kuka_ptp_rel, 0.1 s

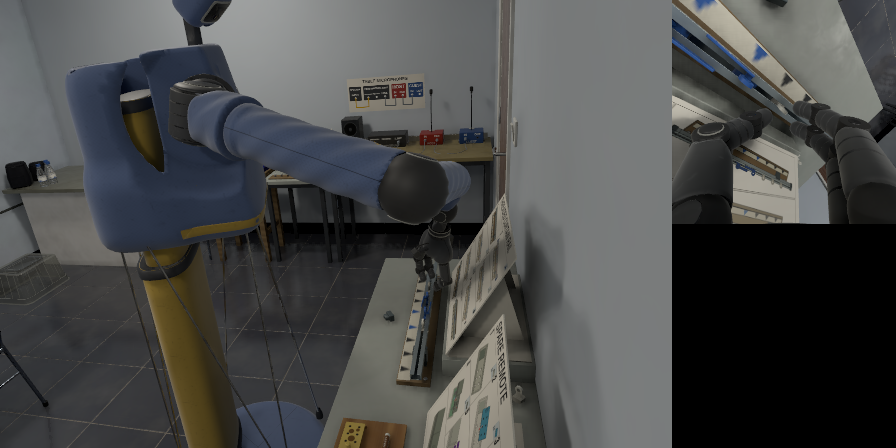R joints 75 47 -99 113 -59 -6 42, 627 -140 88, -4 32 -95, -32 89 32, 24, tips 0 -27 177, 15 21 178, -15 20 178. Torso joints 827. Base. Camera 287 -1400 798, 6 93 -37, 99 -10 -10

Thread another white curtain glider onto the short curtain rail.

PTP_REL {A1 0.47, A2 0.14, A3 0.36, A4 0.60, A5 -0.60, A6 0.27, A7 0.63}
GRIP(23.7)
SET_thumb({thumb_x 0.0, thumb_y 4.7, thumb_z -0.7})
